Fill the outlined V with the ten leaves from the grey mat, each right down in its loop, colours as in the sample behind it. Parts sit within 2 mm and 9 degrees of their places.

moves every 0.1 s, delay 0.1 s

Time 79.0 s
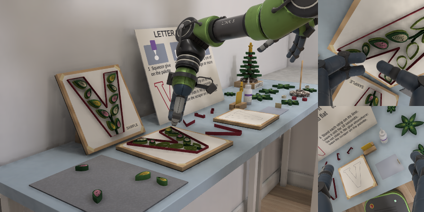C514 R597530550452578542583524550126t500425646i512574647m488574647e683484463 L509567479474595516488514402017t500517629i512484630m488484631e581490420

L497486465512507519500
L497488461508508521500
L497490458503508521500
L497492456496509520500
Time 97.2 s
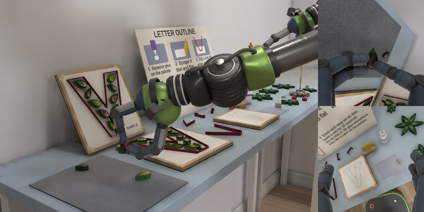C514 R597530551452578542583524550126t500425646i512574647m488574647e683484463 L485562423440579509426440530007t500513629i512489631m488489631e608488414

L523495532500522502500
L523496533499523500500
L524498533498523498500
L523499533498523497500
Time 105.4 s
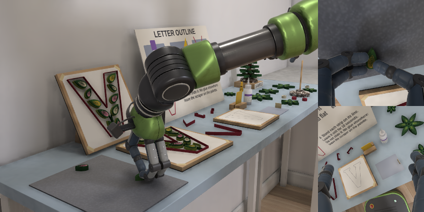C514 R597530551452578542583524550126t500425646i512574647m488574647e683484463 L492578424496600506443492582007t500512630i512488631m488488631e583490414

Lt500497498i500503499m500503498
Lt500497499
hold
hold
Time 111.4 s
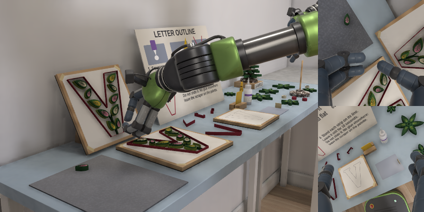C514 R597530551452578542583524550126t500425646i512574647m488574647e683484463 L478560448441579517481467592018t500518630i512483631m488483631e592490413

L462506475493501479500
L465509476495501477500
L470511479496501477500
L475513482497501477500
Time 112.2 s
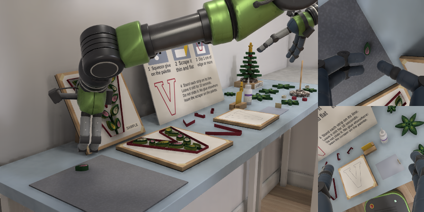C514 R596530551452578542583524550126t500425646i512574647m488574647e683484463 L459569436489599508473489596018t500518630i512483631m488483631e548482414

L499507498
L501503499500500497500
hold
L502499500
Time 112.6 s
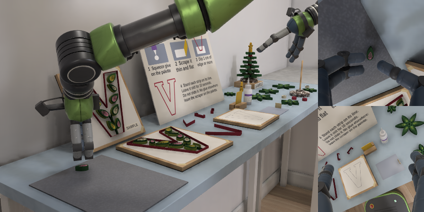C514 R596530550453578542583524550126t500425646i512574647m488574647e683484463 L458572435498600507472492596018t500518630i512483631m488483631e542479414

hold
hold
hold
L501507500
L501514500
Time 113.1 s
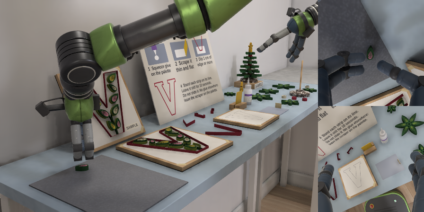C514 R596530550453578542583524550126t500425646i512574647m488574647e683484463 L458572435498600508473492596018t500518630i512483631m488483631e541479414

L501517500
L501514500
L501509500
L502505500
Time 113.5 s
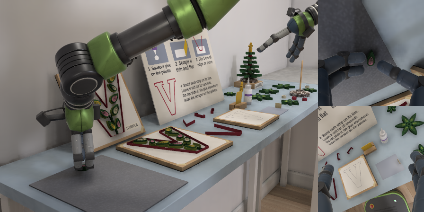C514 R596530550453578542583524550126t500425646i512574647m488574647e683484463 L458578435498600508473492596018t500518630i512483631m488483631e537476414

L501502500
L501500500
hold
Lt500495500i500504500m500504500
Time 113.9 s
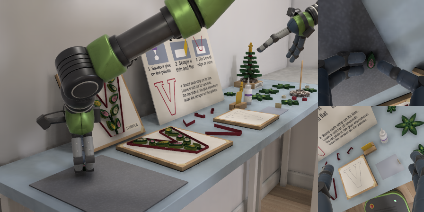C514 R596530550453578542583524550126t500425646i512574647m488574647e683484463 L458579435498600508473492596018t500518630i512483631m488483631e536475414

Lt500494500i500505500m500505500
Li500505500m500505500
Lt500494500i500505500m500505500
Lt500494500i500505500m500505500
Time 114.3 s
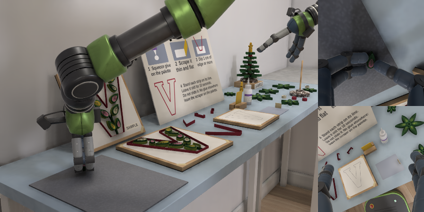C514 R596530550453578542583524550126t500425646i512574647m488574647e683484463 L458579435498600508473492596006t500512630i512488631m488488631e536475414

Lt500494500i500505500m500505500
L502500500t500499499i500501499m500501499
Lt500498498i500502498m500502498
Lt500498497
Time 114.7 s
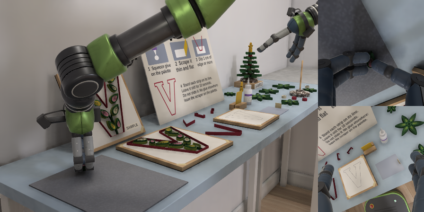C514 R597530550452578542583524550126t500425646i512574647m488574647e683484463 L458578435498600508473492596003t500510630i512489631m488489631e536475414

hold
hold
hold
L501497500
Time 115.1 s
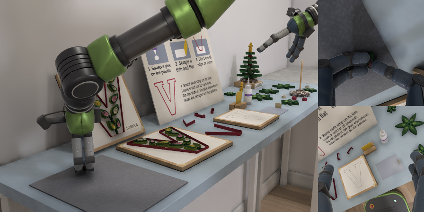C514 R596530550453578542583524550126t500425646i512574647m488574647e683484463 L458579435498600508473492596003t500510629i512489631m488489631e536475414

L501494500500501501500
L503488501500502508500
L505483501500503516500
L511481503500504521500
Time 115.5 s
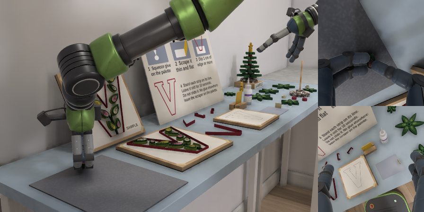C514 R596530550453578542583524550126t500425646i512574647m488574647e683484463 L458576435491599508475490596003t500510629i512490631m488489631e544480414

L514480504500506523500
L518481506500507523500
L520483507500508523500
L523484508499509523500
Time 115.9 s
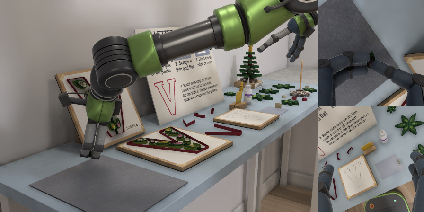C514 R597530550453578542583524550126t500425646i512574647m488574647e683484463 L463569437466594509486485598003t500510629i512490631m488489631e565488414

L525486509498510522500
L528487510497512521500
L530488511496514519500
L532490512495517516500
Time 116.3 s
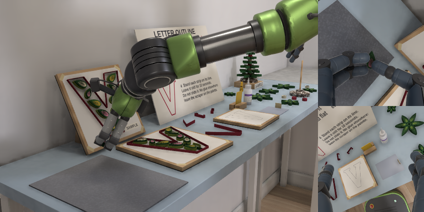C514 R596530551453578542583524550126t500425646i512574647m488574647e683484463 L471565440445583512503487599003t500510629i512490631m488489631e582490414

L533491513494519513500t500499500
L535492514492520510500
L536493514491521507500
L537494515491521504500t500498499m500502499
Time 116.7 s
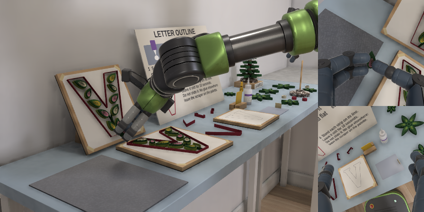C514 R597530551452578542583524550126t500425646i512574647m488574647e683484463 L483562445438576519527498596003t500510630i512490631m488489631e594490413

L537495515491522501500
L537497515491521499500t500497499
L537498515491521497500
L537500515490520494500
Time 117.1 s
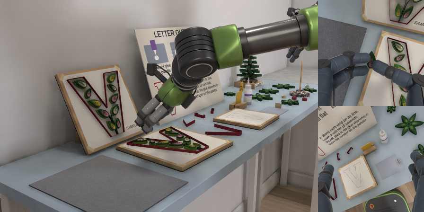C514 R597530551452578542583524550126t500425646i512574647m488574647e683484463 L496561451444579525550508586003t500510630i512490631m488489631e600489412

L536501515490520491500
L534502514489518488500
L532503514489516487500
L529505513488514485500
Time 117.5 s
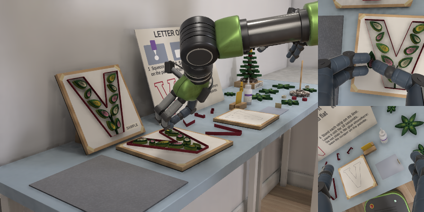C514 R597530551452578542583524550126t500425646i512574647m488574647e683484463 L508562456459588526569511572003t500510630i512490631m488489631e600489411

L527506513488513484500
L524507511488511482500
L520508510488510482500
L516510508487508481500
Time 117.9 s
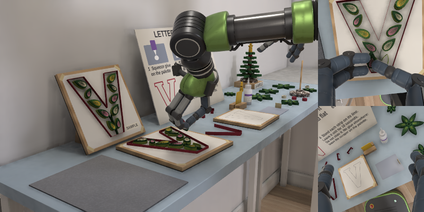C514 R597530551452578542583524550126t500425646i512574647m488574647e683484463 L517564460480597516580506560003t500510630i512490631m488489631e593490411

L513510507487507481500
L509510506487507480500
L507510505488506481500
L503509503490504484500
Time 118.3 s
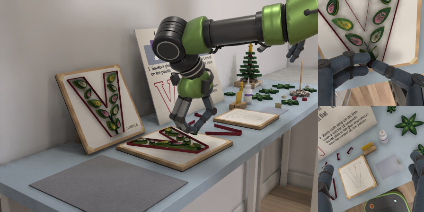C514 R597530551452578542583524550126t500425646i512574647m488574647e683484463 L521568462504600502585496553003t500510630i512490631m488489631e580490417

L502508501493503488500
L501504500496501493500
hold
hold
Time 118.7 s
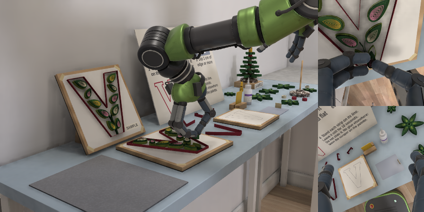C514 R596530551453578541583524550126t500425646i512574647m488574647e683484463 L522570462514599495585490552003t500510630i512490631m488489631e572489420

hold
hold
L502506499503502496500
L503511499506503493500
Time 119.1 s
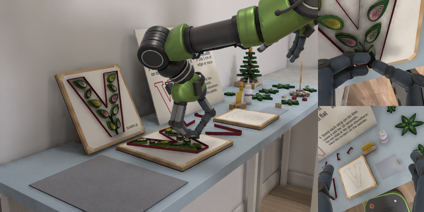C514 R597530551452578542583524550126t500425646i512574647m488574647e683484463 L522571462515599496585489551003t500510630i512490631m488489631e572489421

L503512499506503493500
L501509500
L500506501t500497497i500501500
L499503501501500500500
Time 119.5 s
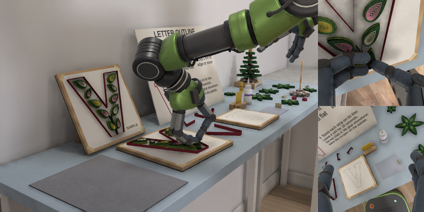C514 R596530551453578542583524550126t500425646i512574647m488574647e683484463 L522575462522598500585481548003t500510630i512490631m488489631e568488422

L500502500504500502500
L502502499508500504500
L502502498
hold
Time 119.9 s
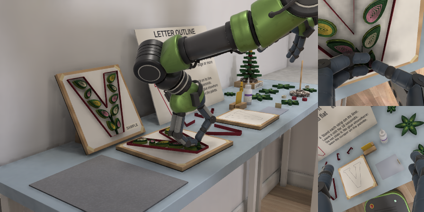C514 R597530551452578541583524550126t500425646i512574647m488574647e683484463 L522575462519598506586481547003t500510629i512490631m488489631e570488421

hold
hold
L501497500
L501494499
